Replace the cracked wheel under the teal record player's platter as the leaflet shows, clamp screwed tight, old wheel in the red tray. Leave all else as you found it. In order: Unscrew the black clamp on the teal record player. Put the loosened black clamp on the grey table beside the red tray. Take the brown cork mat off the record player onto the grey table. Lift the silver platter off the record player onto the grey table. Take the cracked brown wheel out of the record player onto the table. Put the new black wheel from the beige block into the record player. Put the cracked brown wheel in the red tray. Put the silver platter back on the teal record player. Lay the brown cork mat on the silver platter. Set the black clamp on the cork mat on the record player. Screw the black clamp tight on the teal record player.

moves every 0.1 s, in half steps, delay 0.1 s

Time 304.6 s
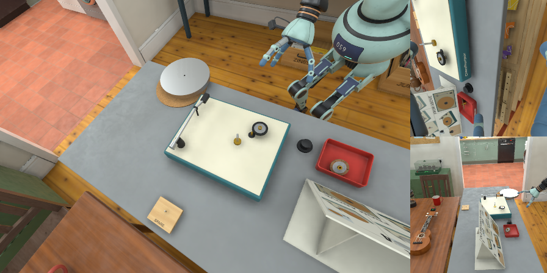C560 R545623376459574447575561526142t500406639i582548639m418548638e625515441

R400522570471498509500
R404520576471498515500t500501500
R408518579474496525500
R413516581476494532500
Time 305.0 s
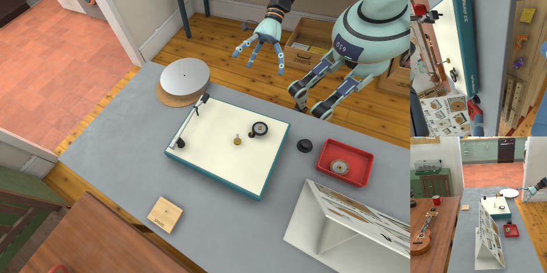C560 R524627390456560433571569515142t500404638i582548638m418548638e608523444

R413514586476490543500
R419514589478486550500
R431520596479486556500
R440528604481488560500
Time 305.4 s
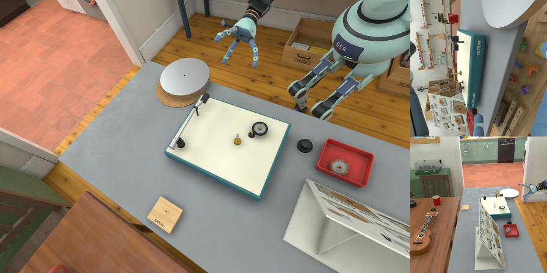C560 R505629408449533421547588506142t500404638i582548638m418548638e590538453

R450538605482494558500
R455550601484498555500
R446564578488502542500
R432574552490504531500
